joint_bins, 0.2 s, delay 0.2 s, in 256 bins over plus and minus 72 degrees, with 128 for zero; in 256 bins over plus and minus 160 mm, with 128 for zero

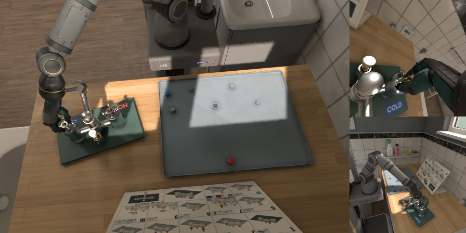R joints 51 29 4 92 23 25 -36, 450 -369 954, 0 0 -100, 87 -50 0, 11, tips 12 23 105, 12 57 105, 6 38 53. Torso joints 538. Base. Camera 747 -16 1600, -42 0 -91, 7 100 -3

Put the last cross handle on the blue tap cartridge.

128 128 128 128 128 128 128 66 128 123 128 128 131 128 128 128 131 128 128 128 128
